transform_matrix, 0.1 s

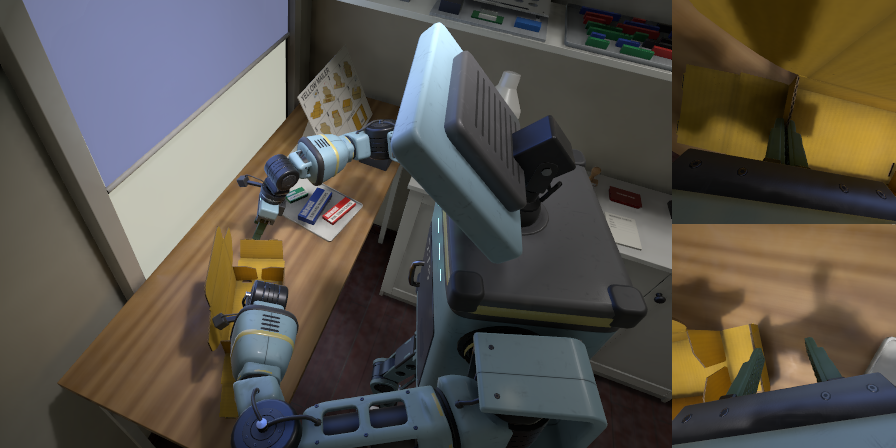R 509 -271 73, 31 15 -94, 19 -98 -10, 55. L 444 65 42, 25 5 -97, 19 -98 0, 2. Base. Camera 256 494 987, 3 -67 -74, -99 -14 8
right matrix: 0.930 0.193 0.311 0.509 0.151 -0.976 0.154 -0.271 0.334 -0.097 -0.938 0.073; gripper: 0.055
left matrix: 0.951 0.186 0.247 0.444 0.179 -0.983 0.048 0.065 0.251 -0.001 -0.968 0.042; gripper: 0.002
base: 0.000 0.000 0.000

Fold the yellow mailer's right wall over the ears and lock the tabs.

right matrix: 0.942 0.189 0.277 0.505 0.127 -0.966 0.226 -0.253 0.310 -0.177 -0.934 0.047; gripper: 0.056
left matrix: 0.957 0.180 0.226 0.444 0.175 -0.984 0.041 0.064 0.230 0.001 -0.973 0.035; gripper: 0.000
